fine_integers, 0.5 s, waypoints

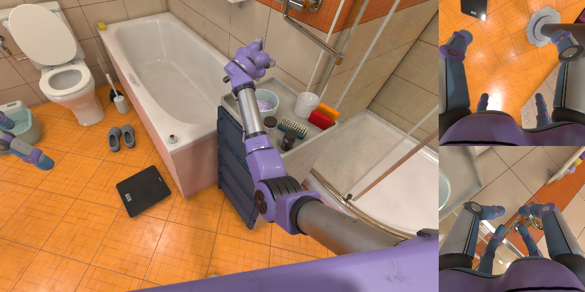R 889 -286 1083, 82 -48 -31, 25 -18 95, 48, tips 0 -34 179, 34 0 179, 0 34 179, -34 0 179. L 329 364 1238, 0 0 -100, 0 -100 0, 195, tips 0 110 179, 110 0 179, 0 -110 179, -110 0 179. Camera 95 -11 1523, 62 -9 -78, -14 -99 0
88850,-28612,108342,17026,9506,7288,4802,0,-3405,17874,3355,-1,17882,0,3357,17883,-3361,-2,17883,32861,36352,123769,-31408,-5,-1,19540,0,10979,17881,10987,0,17877,2,-10987,17877,-10987,-3,17877

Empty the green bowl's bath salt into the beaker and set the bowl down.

85536,-25255,106807,20107,11127,4391,4833,0,-3410,17873,3340,-1,17902,-1,3343,17904,-3342,-1,17904,32869,36331,123776,-31418,-7,-4,19540,0,10979,17881,10987,0,17877,2,-10987,17877,-10987,-3,17877
